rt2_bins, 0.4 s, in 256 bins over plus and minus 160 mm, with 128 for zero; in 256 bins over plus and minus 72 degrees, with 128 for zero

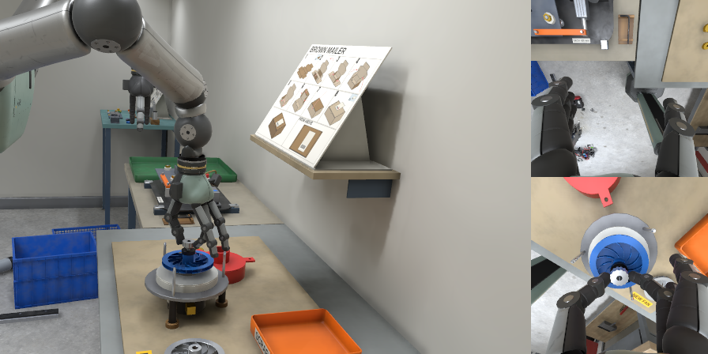R 495 -237 173, 0 -1 -100, 75 -67 1, 24, tips 0 -21 145, 23 77 145, 0 20 147, -23 79 145. L 398 392 323, 0 0 -100, 0 -100 0, 126, tips 0 76 145, 23 -74 147, 0 -74 147, -23 -74 147. Base. Camera 372 -1280 572, 25 94 -23, 97 -24 8

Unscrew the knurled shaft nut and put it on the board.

0 128 128 128 128 128 56 196 128 125 128 128 128 128 128 131 128 128 128 128 128 128 128 128 128 128 0 128 128 128 128 128 128 128 128 128 128 128 128 128 128 128
